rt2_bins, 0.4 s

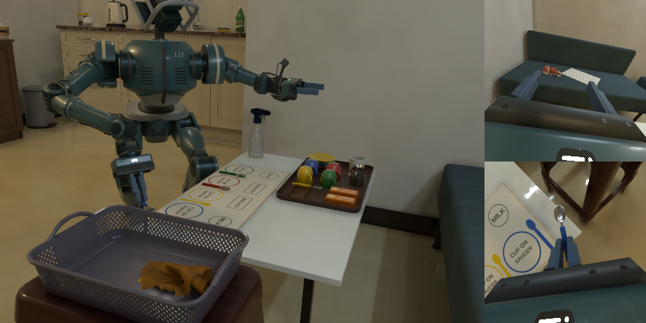R 647 -136 73, 50 17 -85, 31 -95 -1, 9. L 450 501 348, 63 77 0, 77 -63 -6, 88. Base. Camera 1752 -201 543, -90 30 -31, 30 95 4

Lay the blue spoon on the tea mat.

0 132 164 121 128 128 198 241 128 128 128 128 128 128 52 128 128 128
